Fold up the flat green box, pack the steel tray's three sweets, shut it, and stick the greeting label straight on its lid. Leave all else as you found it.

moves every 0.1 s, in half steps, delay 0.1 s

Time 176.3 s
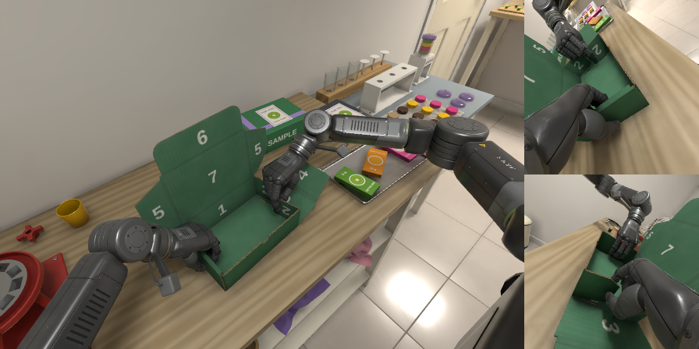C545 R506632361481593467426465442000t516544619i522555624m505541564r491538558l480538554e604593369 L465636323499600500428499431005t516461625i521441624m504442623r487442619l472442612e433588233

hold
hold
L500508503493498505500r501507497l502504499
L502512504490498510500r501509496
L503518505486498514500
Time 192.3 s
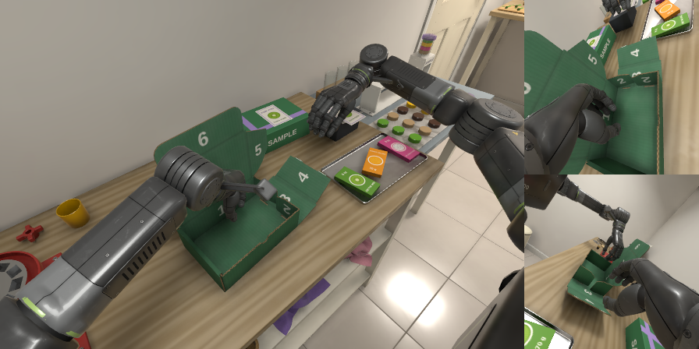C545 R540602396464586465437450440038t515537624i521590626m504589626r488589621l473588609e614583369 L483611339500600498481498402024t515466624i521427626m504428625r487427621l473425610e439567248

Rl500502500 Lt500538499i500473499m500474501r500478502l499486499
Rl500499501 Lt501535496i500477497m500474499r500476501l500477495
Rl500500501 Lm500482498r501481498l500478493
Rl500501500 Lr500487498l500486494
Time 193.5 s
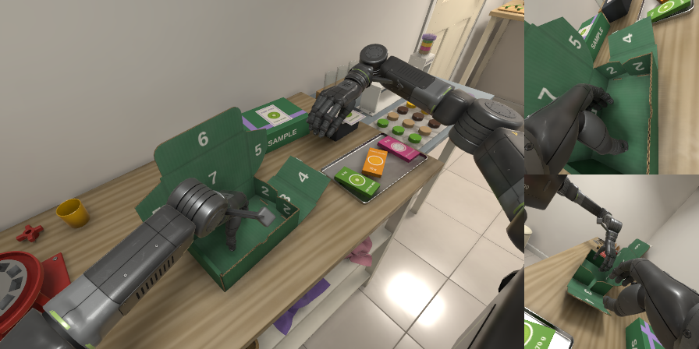C545 R540602396464586465437450440038t515537624i521590626m504589626r488589621l473590609e614583369 L482626339500600498481498402075t515497625i521408626m504407625r487407622l472406608e438573248

R507602504499500502500e497538497 L500552497t500496500i500501500m500501500
R506614505e490542497 L501536498t501489500i500502500m500503500
R503604503499500502500 L500524497t500500499i500499500m500501500
R500582497 L499526494t500503500i500500499
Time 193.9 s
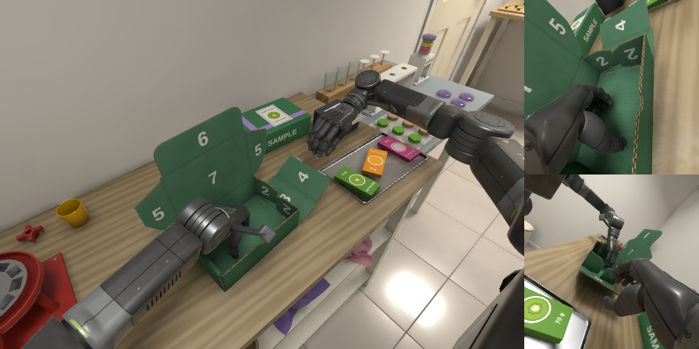C545 R542623397463586464438449441038t515537624i521590626m504589626r488590621l473590609e614590368 L483637339500600499481499402063t515490625i521412626m504412625r487411622l472409609e438579249

R498548496 L499530494i500499500
R498520499
Lt500504500
Li501497500m501497501
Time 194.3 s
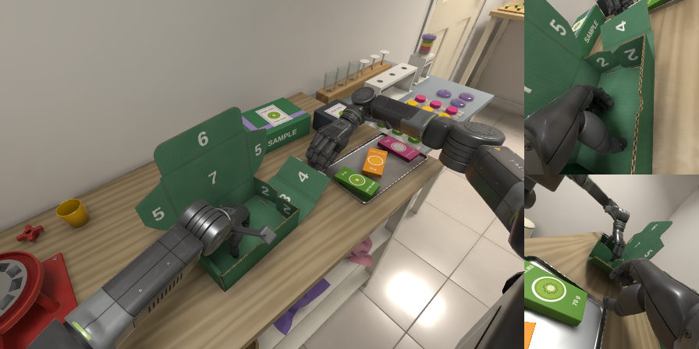C545 R542632397463586464438448441038t515537624i521590626m504589626r488590621l473590609e612595368 L483638340500600500481500402064t515493624i520414625m504414625r487411622l472409609e438580249

hold
Lt500504500i501496500m501496501
hold
R497496500 Li501495500
R496496502 Lt499505500m500495501
Lm500495502
Li501494501m500494502
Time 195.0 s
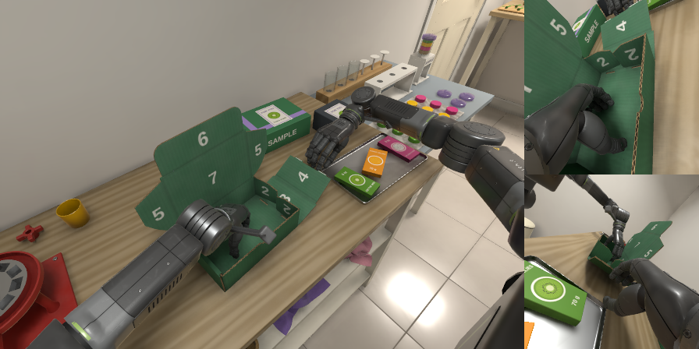C545 R541632397463586464438448441038t515537624i521590626m504589626r488590621l473590609e611595368 L483638340500600500481500402065t515493624i521414625m504413625r487411622l472409609e438580249

Lt499506500
hold
R496500499499500502500 Li500494500
R480498483496500505500 Lm500494501
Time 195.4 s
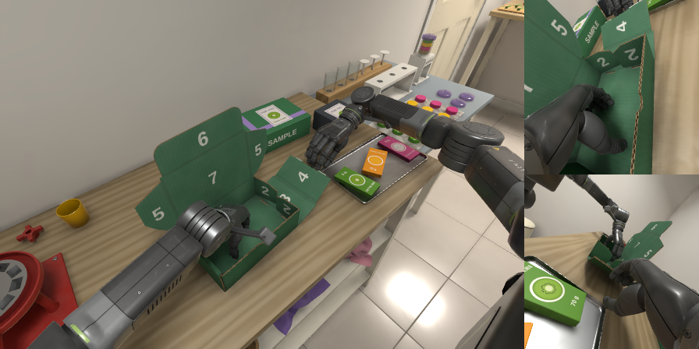C545 R541632397463586464438448441038t515537624i521590626m504589626r488590621l473590609e611595368 L483638340500600501481501402067t515494624i521413626m504413625r487411622l472409609e438580248

R461496463494500508500e509528495 Lt499505500i500494499
R447486448490500510500e510536490 Lm500493501
R441478443490500510500m499502500e505536491 Lt500505500i501494499
R436468439492498506500m500503499 Lt500502500i500498500m500495501
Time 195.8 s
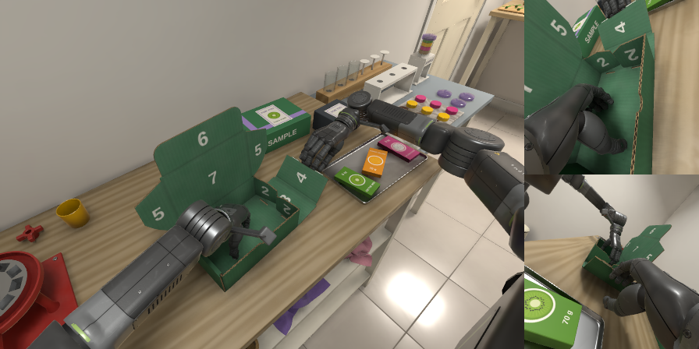C545 R535630391459582460441443443037t515537624i521590626m504588626r488590621l473590609e613600367 L483638340500600500481500402070t515495625i521408625m504413625r487411622l472409609e438580249

R434464435496500505500m499503499 Lt501495500i500503500m500498501
R434464435 L498528490496500499500t501490500i499507501m500501501
R437468438499500502500m499500500 Lt501487500i499509501
R444482446m500498501 Lt501488500i500508501
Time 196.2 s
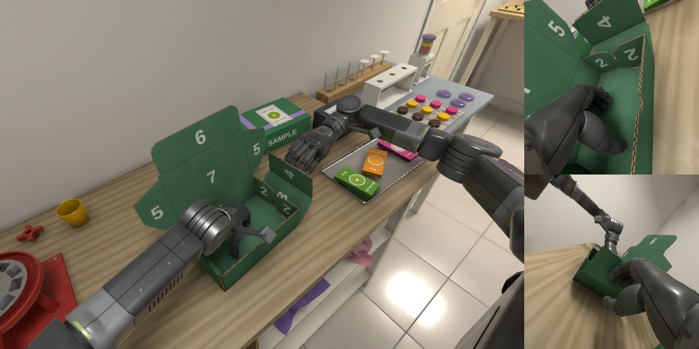C545 R522623379456579457443438446039t515537624i521589626m503591625r488590621l473590609e613603366 L483638340500600500481500402070t515495624i521407625m504413624r487411622l472409609e438580249

R445500450497500503500i499500499e484508500 Lt501490500i500507500
R452514455499500502500i499501499 Li500506500
R459520461503500497500m501500500 Lt501492500i500505500
R469518472512500489500 Lt501493500i500503500m500501500
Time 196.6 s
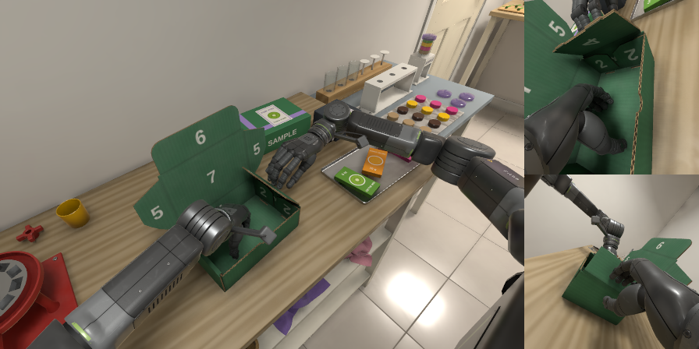C545 R512622368455578456444437446038t515537624i521589625m503589625r488590621l473590609e610604366 L483638340500600500481500402069t514494624i521409625m504413625r487411622l472409609e438580249

R477514478517500483500i500500501m501504501 Lt501495500
R485512487522500477500i501499501m501503501 Lt501496501i500502501m501500501
R491516492524500473500m501501501 Lt501497500
R492518494524500473500i501498500m500498501 Li500502500m500500501
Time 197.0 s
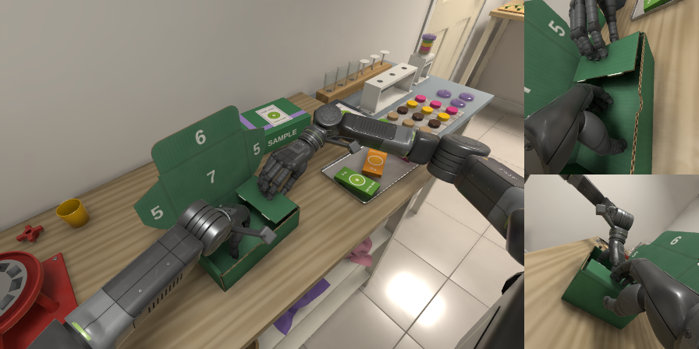C545 R508625364463586464438448441039t515537624i520590625m505592625r488590621l473590609e607602367 L483638340500600500481500402069t514495624i521409625m504413624r487411622l472409609e438580249

R492520494524500473500m499495501
R494524495527500473500i500497500m498493500e480464509
R494526495529500472500m498493499 Lt500498501
R494526495529500472500i500498501m498495498
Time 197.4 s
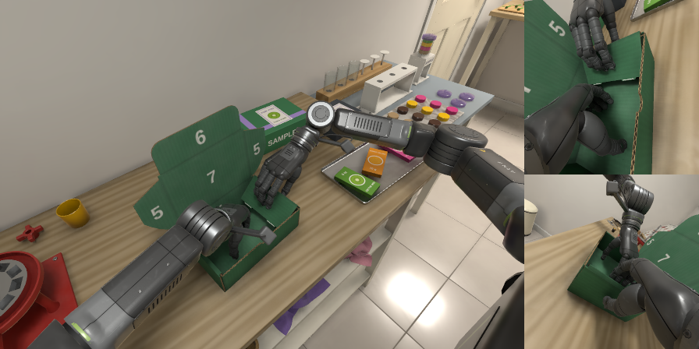C545 R507629364480596480431471434037t515537624i521589625m504589626r488590621l473590609e603596369 L483638340500600500481500402069t515495624i521409625m504413624r487411622l472409609e438581249

R494524495524500473500i500501500m500499498 Lm500499501
R495520496519500480500m501503499
R498516499513500487500m503507500 Lt501499500
R498510499508500494500i500501500m504508501
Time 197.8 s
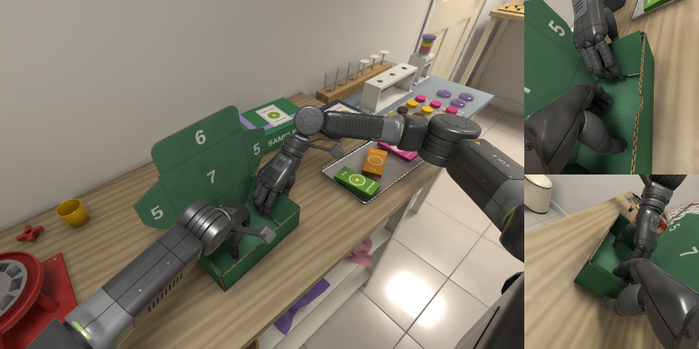C545 R507634363497600497428496431036t515537624i521588625m503587624r488590621l473590609e598591370 L483638340500600500481500402069t515495624i521409625m504413624r487411622l472409609e438580249

R500504500m504506502
Ri499499500m500500502
Ri499498500m498496501r499500501
Ri499497500m497495500
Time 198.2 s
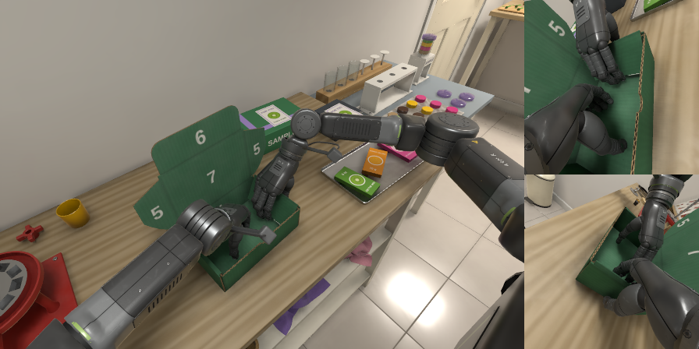C545 R507636363500600500428500431041t515537624i521590625m507595626r488590621l473590609e597590370 L483638340500600500481500402069t515495624i521409625m504413624r487411622l472409609e438580249

Ri499496500
Rt501507499i500497501m499493499l498503499
Ri501485500m500487500r500485500l495495502
Rm499491502r498488501l498485504
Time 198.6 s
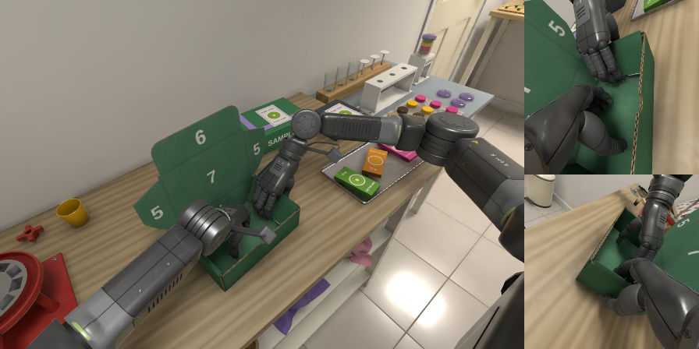C545 R507636363500600500428500431036t515538624i520589625m504589626r487590622l472591609e597591370 L483638340500600500481500402069t515495624i521409625m504413624r487411622l472409609e438580249

Rt501507498m500484497r498484498l498485503
Rt501510496m500484496r499484497l499485502
Rm500484496r499484497l501485500
Rm500485495r500485496l503486499
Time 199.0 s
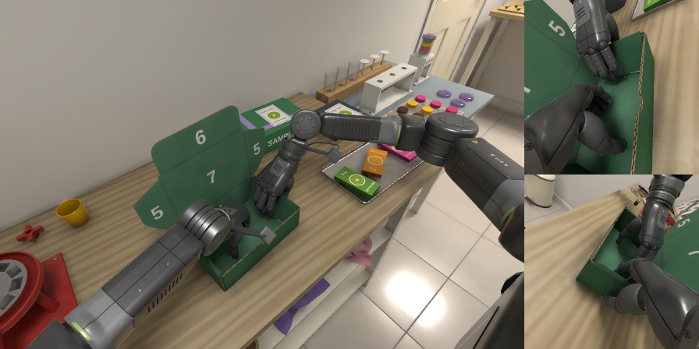C545 R507636363500600500428500430023t515540624i521578626m504578625r485576622l468574612e597591370 L483638340500600500481500402069t515495624i521409625m504413624r487411622l472409609e438580249

Rt502513495i500495500m501485495r501485496l504486499
Rt502515494m501485494r502487496l504486498
Rt502518493m501486494l504487498
hold
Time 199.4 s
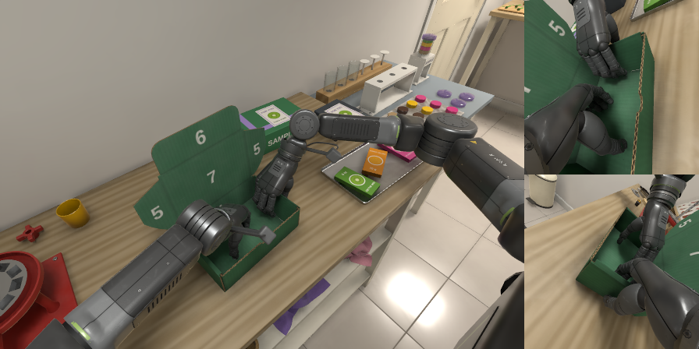C545 R506636363500600500429500430017t515539624i521573625m504570624r483569621l469566612e596591370 L483638340500600500481500402069t515495624i521409625m504413624r487411622l472409609e438580249

hold
hold
Rt500507499i500493501m500492501r504491500l503496499
Rt501510498i500484496m500491500r504489498l503494499
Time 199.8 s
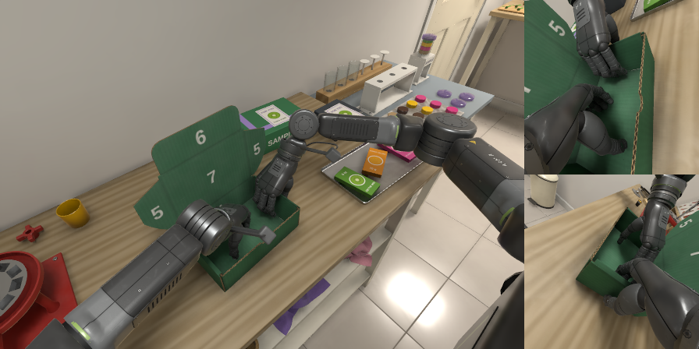C545 R506636363501600500429501429015t516540624i521572625m504567623r484567620l469564612e596591370 L483638340500600500481500402069t515495624i521409625m504413624r487411622l472409609e438580249

Rt501515496i500484496m500490499r503489497
Rt501520492i500484495l501495499
Rt500519493i500485495m500492498
Ri500485495l502497499
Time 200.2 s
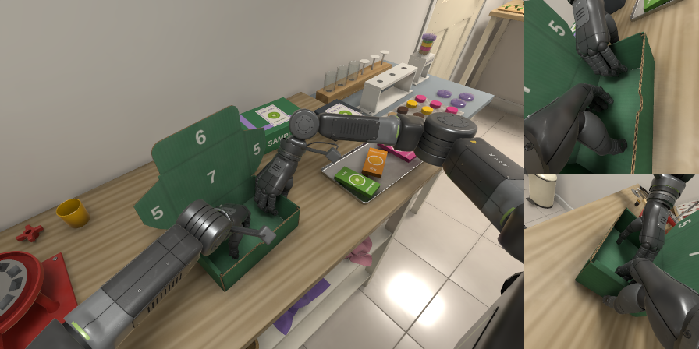C545 R506636363501600500429500430010t516539625i523564625m503564625r486564621l470562612e596590370 L483638340500600500481500402069t515495624i521409625m504413624r487411622l472409609e438580249

Rt499518492i499485494m501492499
Rm501492499r501493497l501497499
hold
hold
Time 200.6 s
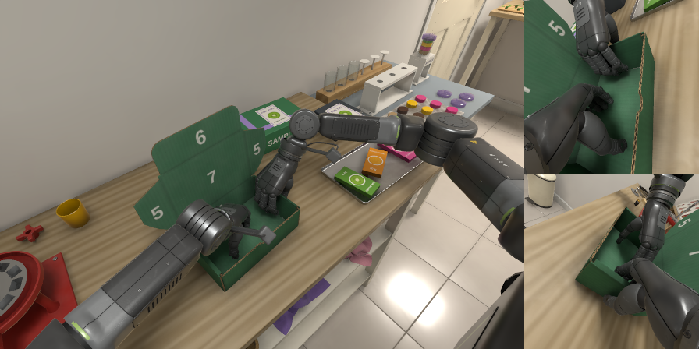C545 R506636363500600500428500430008t515539624i524562624m504563626r486562620l470561611e597591370 L483638340500600500481500402069t515495624i521409625m504413624r487411622l472409609e438580249

hold
Rt501505499i497493500m500494499r501492500l502496498
Rt501509497i496485494m501485493r502486494l504491497
Rt501512496
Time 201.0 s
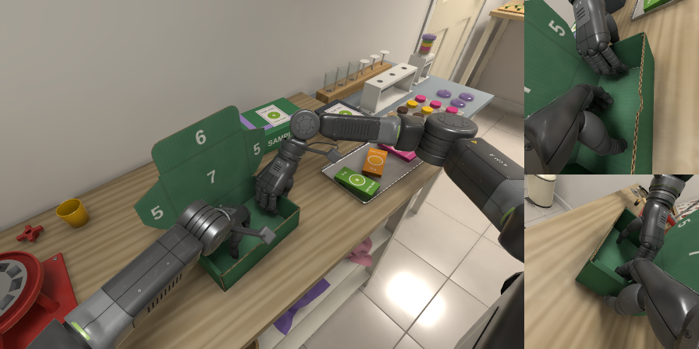C545 R506636363500600500428500430009t515538625i523562625m504562627r486561621l471560610e597591370 L483638340500600500481500402069t515495624i521409625m504413624r487411622l472409609e438580249

Rt502518494
Rt502524491m500489494l502496499
Rt503528488
Rt503531486l501496499
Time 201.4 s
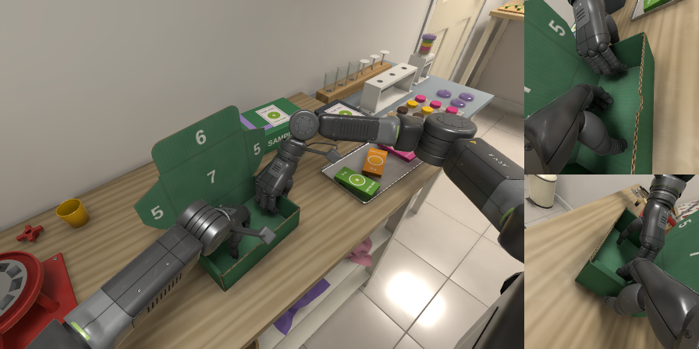C545 R506636363501600500429500430006t516538625i521558623m505558625r487558619l472557610e596591370 L483638340500600500481500402069t515495624i521409625m504412624r487411622l472409609e438580249

R503496505
hold
hold
R500502500505504497500
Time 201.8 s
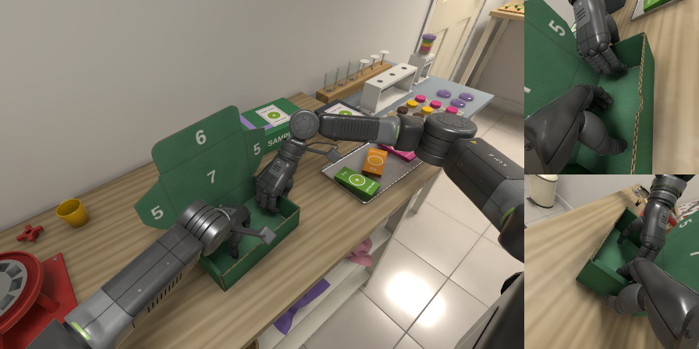C545 R506636363501600500429500429004t515540624i521559623m504559625r487558619l471557610e596591370 L483638340500600500481500402069t515495624i521409625m504413624r487411622l472409609e438580249

R497510497510504490500
R497516497513504487500
R497522497513502485500
R498526499511502486500t501507497
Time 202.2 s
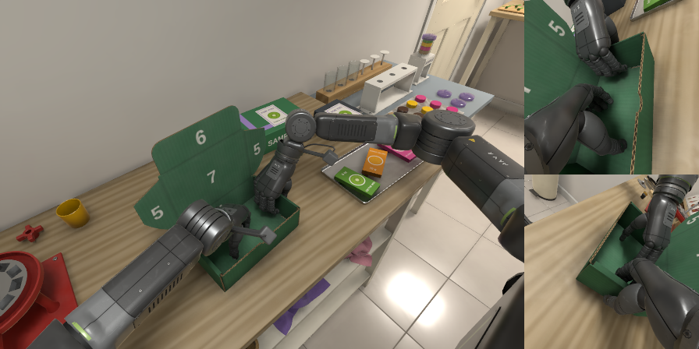C545 R506637363507600507429510430003t515539624i521558623m504558624r487557619l471556610e594589370 L483638340500600500481500402069t515495624i521409625m504412624r487411622l472409609e438580249

R498528499510502488500t501510496 L498528493
R502526501t501516494l501498499
Rt502524491i500494498m500495498l501498499
R509518508489502507500t503532487r501497499
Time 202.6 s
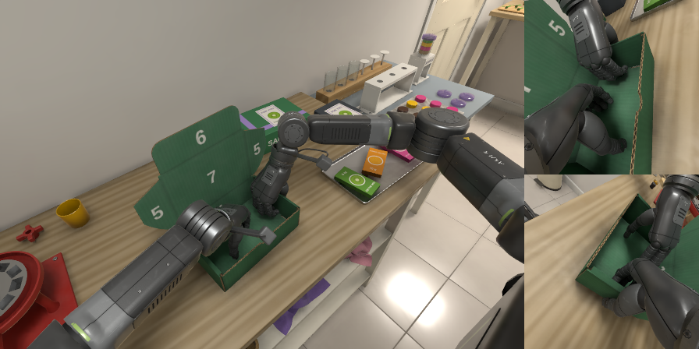C545 R505638362512598513430518431003t515534625i520553620m505553621r487552616l473553608e590587369 L483638339500600500481500402069t515494624i521409625m504412624r487411622l472409609e438580249

R511514509482502516500t503533486i500494498m500495498r501496498e533520501
R511506509480502518500
R508498506483502514500t501511497
R505498507t502516495
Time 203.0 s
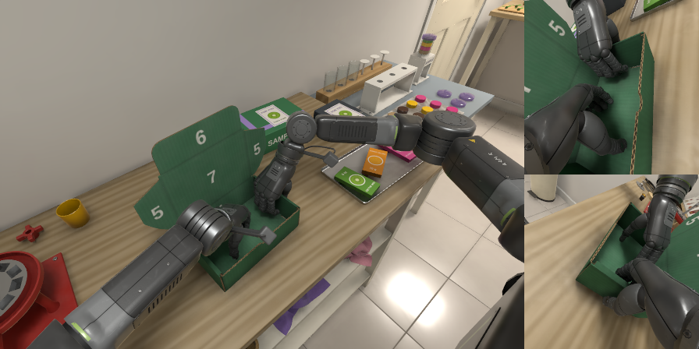C545 R506638362504600505429506430003t515537625i521555622m504555622r488554617l473554609e595589370 L483638340500600500481500402069t515494624i521409625m504412624r487411622l472409609e438580249

Rt502522492
Rt503527489i499490496
Rt503532486i499489495
Rt503533485
R502502501503502497500
R498506499509502492500
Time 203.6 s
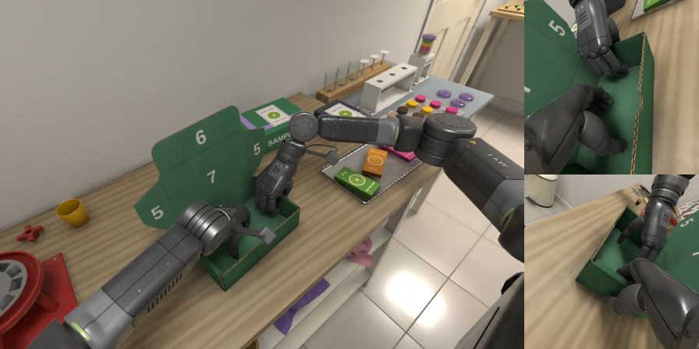C545 R506637362500600500429500430003t515537625i521555622m504555623r487555617l473555609e596591369 L483638340500600500481500402069t515495624i521409625m504412624r487411622l472409609e438580249

R495512496514504486500
R495518496517504483500
R497520497517502483500t501509497
R497524497513502485500t502515495
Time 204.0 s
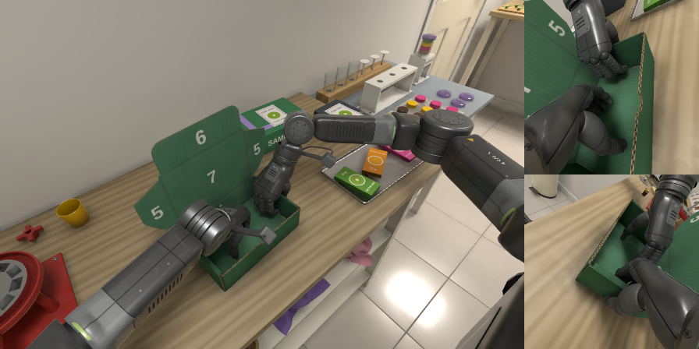C545 R506638362507599507429510431003t515537625i521554621m504555622r488554617l473554609e593588370 L483638340500600500481500402069t515495624i521409625m504412624r487411622l472409609e438580249

R500524500509502489500t503522491l501497499
Rt503530488i500493497m500496499
R503520503501500496500t503533486i500492497m500496498r501496498l501498499
Rt502532486
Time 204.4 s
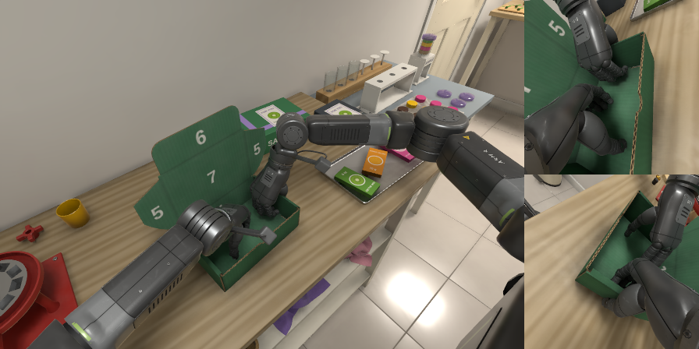C545 R505638362514598516429521432003t515534625i521552620m504552621r488552615l474551608e590586369 L483638340500600500481500402069t515494624i521409625m504412624r487411622l472409609e438580249

hold
hold
Rt499493500i500508501m500509501r500510502l498512503
Rt498490500i499507500m500508499r501510502l497513503
R502520501t498487499i499507499m501508499r502511502l498513503
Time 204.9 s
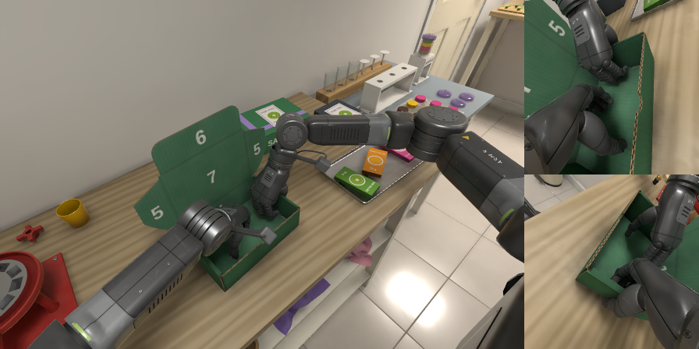C545 R505639362514598516430521432007t515533625i521554620m504555620r489556616l473556609e589586369 L483638340500600500481500402069t514494624i521409625m504412624r487411622l472409609e438580249

Rt498489500i498509501m501509501r500511502l498508500
Rt500496500i499513504m500513504l499503500
Rt501505501i501515505m499514506r497512503l499500499
Rt501508501i503514505m497514506r496513504
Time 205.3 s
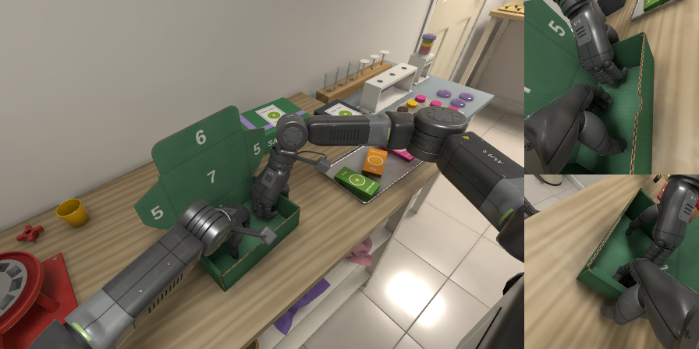C545 R506639362515598516430522432022t513521625i520557618m505559617r489564617l471566610e589586369 L483638340500600500481500402069t514494624i521409625m504412624r487411622l472409609e438580249

Rt501508500i505514504m496514505r495512503l500499500
R498518499i506514504m496513505r497508503
Ri506514504m497510504r500505503
Ri503513503m499506504r503500502
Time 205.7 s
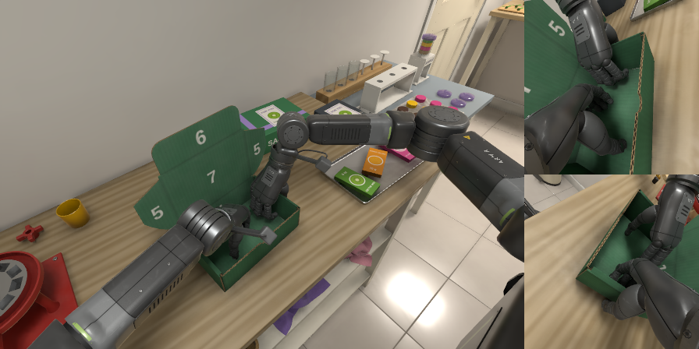C545 R506638363514598516429521433020t515530625i524564620m502566620r486571619l471565610e590586369 L483638340500600500481500402069t514494624i521409625m504412624r487411622l472409609e438580249

Ri499512503m502502503r505496501
Ri497511503m504499503r504492499
Ri496508503m503497502r503491497
Ri496505502m503496502r501494497
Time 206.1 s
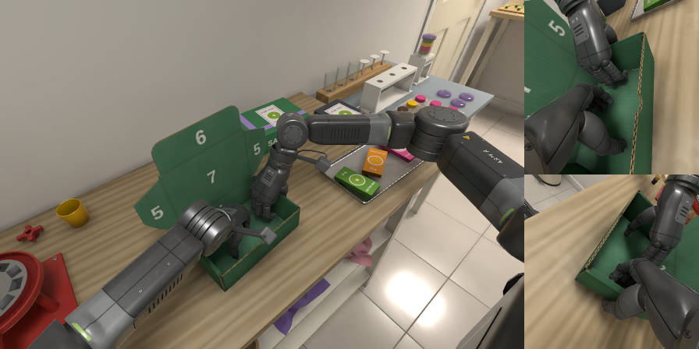C545 R505638362514598516429521432019t515530625i523565620m505564621r490565619l471565610e589586369 L483638340500600500481500402069t514494624i521409625m504412624r487411622l472409609e438580249

R503516503494500501500i498502501m500498501r499501499
R508502506487500510500t501502500i500501502m498502502r498505501
R507490511480500518500t501504499i501501502m498507503
R501482514479500519500t500502500i502500502m498507502
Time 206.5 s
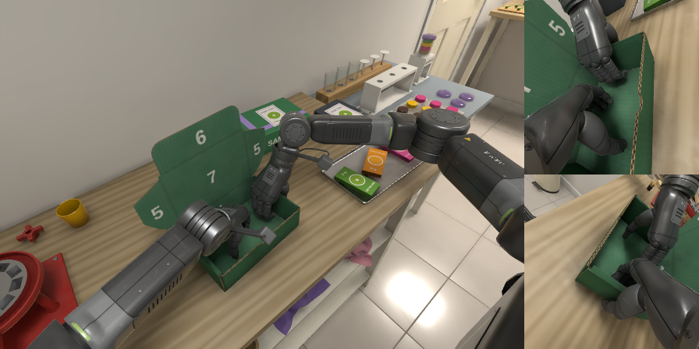C545 R506638362509599509429513431018t515531625i520565621m504562623r490564618l471565610e591588369 L483638340500600500481500402069t515494624i521409625m504412624r487411622l472409609e438580249

R493482515483502517500t500499500i502502501m498505500r499501500
R490488512i502502501m498502499
R491496508m500498498e494494501
Rm501496499
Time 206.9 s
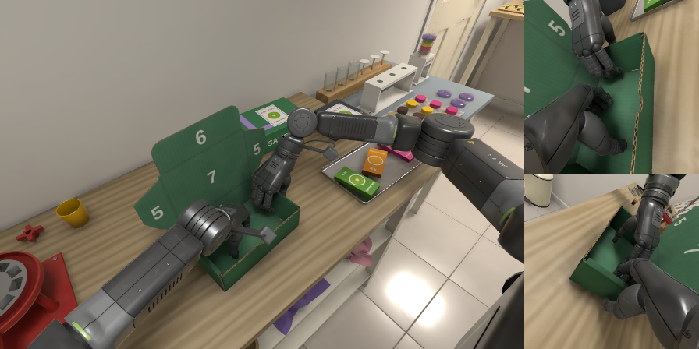C545 R504635364500600500428500431022t515531625i523567623m502569623r488567618l471565610e595591369 L483638340500600500481500402069t515495624i521410625m504413624r487411622l472409609e438580249

Ri499499499
Rm501495499r500499499
Rm502494498r500499500
Rm502493497
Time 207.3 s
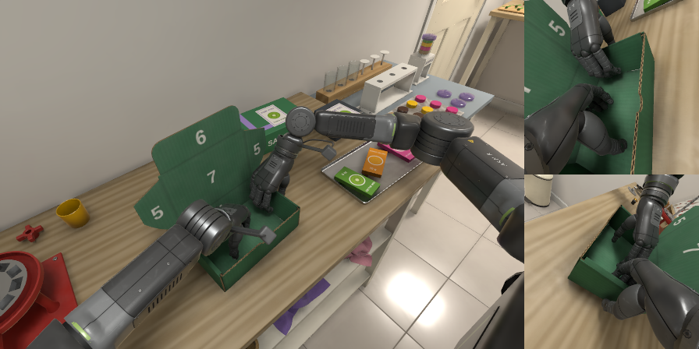C545 R504635365500600500428500431021t515531625i523567622m503566623r488566618l471565610e594590370 L483638340500600500481500402069t515495624i521410625m504413624r487411622l472409609e438580249

Rm501493497
Rr500501500
Rt501511499i500496501m499496501r499494499l502492498
Ri500492497m500492496r499492497
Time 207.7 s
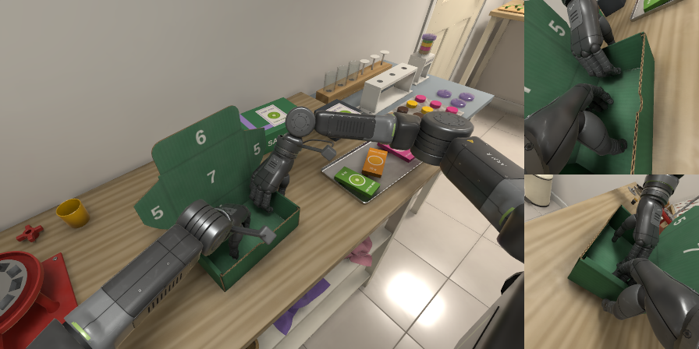C545 R504635365500600500428500431018t515531625i522567622m505562621r488566618l471565610e594590370 L483638340500600500481500402069t515495624i521410625m504413624r487411622l472409609e438580249

Rt501510498i500492497r499492497l502493498
Rt501514497i500492497r500492496l503493498
Rt501517495i499492497r501492496l503493498
R500498500500500500500t500517495i499492497l503493498
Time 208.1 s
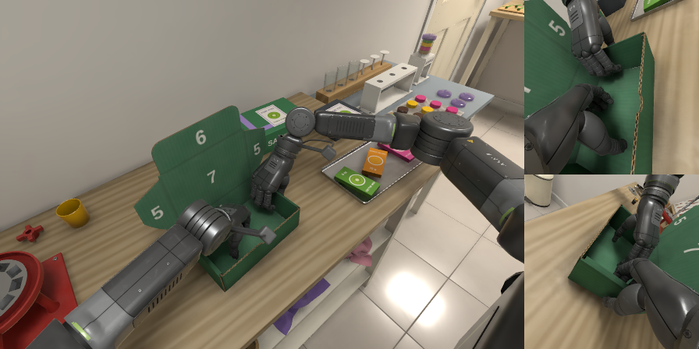C545 R504635365500600500428500431008t515537625i522559620m505559620r487559616l472558608e594590370 L483638340500600500481500402069t515495624i521410625m504413624r487411622l472409609e438580249

Rt500518494r501493496l503493497
Rt499518494
Rt499519493
hold
hold
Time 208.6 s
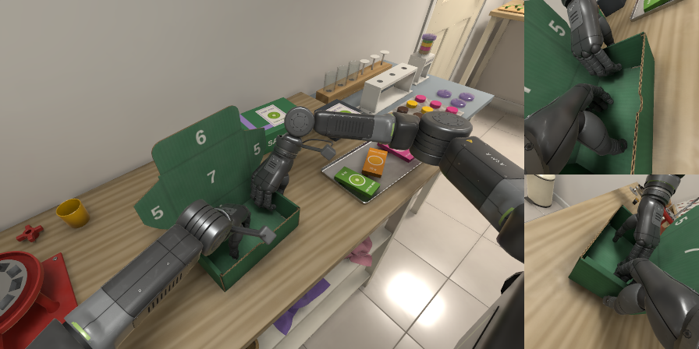C545 R504635365501600500428501430005t515537625i522557619m505557619r487557615l473556608e593590370 L483638340500600500481500402069t515495624i521410625m504413624r487411622l472409609e438580249

L498484493t501489500i500505501m500505501r500507500l500507501
L501440493496496499500t501475498i500513500m500509500
L518402497503488500500t502463493i499520499m500513499r500506500e503444500
Rt501508497i500494498 L541394495507480501500t503463489i499522497m500515498r500507500l500506500e511436512
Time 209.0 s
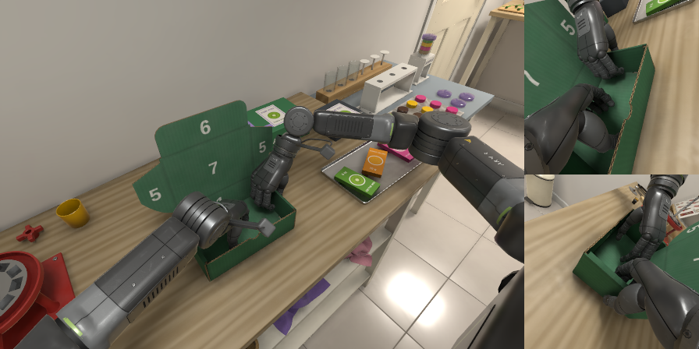C545 R503635365501600500428500430004t516539625i522558620m505557619r487554613l475551606e594590370 L483631339501600498483498401044t516478623i521419625m504419625r487417622l472416610e438578249

Rt501512495m500496498l501498499 L561410496507472501500t499509502i500500501m500500501r500502500l500501500
Rt500514494m500495497 L568432502508464499500t498520506i501498501m500501501r500505500l500503500
Rt499518492i499493497l501498499 L571460512510462500500m500500501r500506500l500505500
Rt498522491r500497498l501497499 L571480517509462502500l500507500
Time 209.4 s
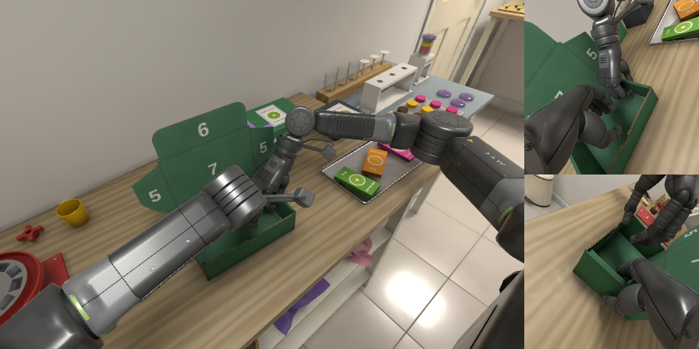C545 R504635365500600500428500431005t517538625i523559620m505556619r488553613l475550605e594589370 L493615339500600503501503400031t516471623i521427625m504425625r487421622l472419610e441567253

Rt496521491 L572498520507460501500t500502500
L570508522507460501500e563484581
L571512524507460501500
L566510523506464502500
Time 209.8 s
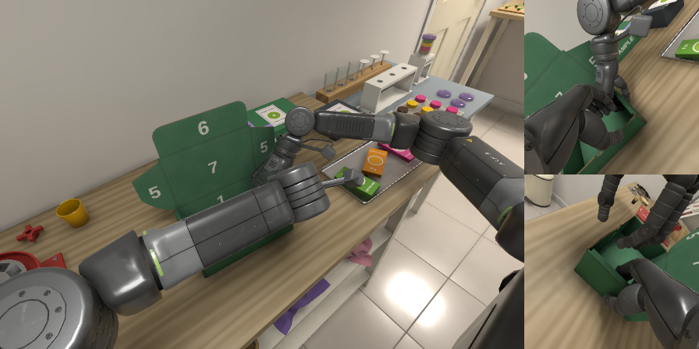C545 R504635365500600500428500431004t516539624i522559620m505556618r487552612l475549605e594589370 L509614345497600509531510405036t515479624i521428625m504428625r487427622l472425610e451563268

L541508513504476501500
L516504503
hold
hold
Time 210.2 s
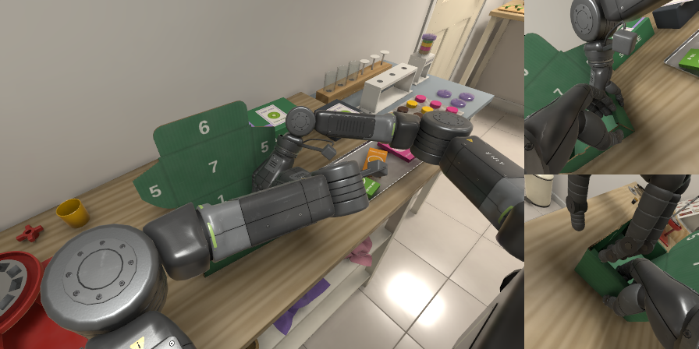C545 R504635365500600500428500431004t516539624i522559620m505556618r487552612l475549605e594589370 L516616347495599511544512411036t515479624i521428625m504428625r487427622l472425610e462562278

hold
L503510497
L504520498
L503522497
